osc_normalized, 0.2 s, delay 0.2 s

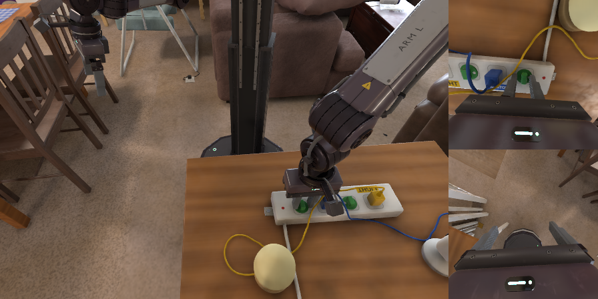R 327 -351 984, 19 -17 -97, -64 -77 0, 110. L 466 250 814, -1 0 -100, 32 -95 -1, 26. Base. Camera 798 171 1382, -61 -21 -77, -27 96 -5

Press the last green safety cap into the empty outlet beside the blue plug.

[0.000, 0.000, 0.000, 0.000, 0.000, 0.000, -1.00, -0.001, -0.003, 0.036, 0.000, 0.000, 0.000, 0.53, 0.000, 0.000, 0.000]
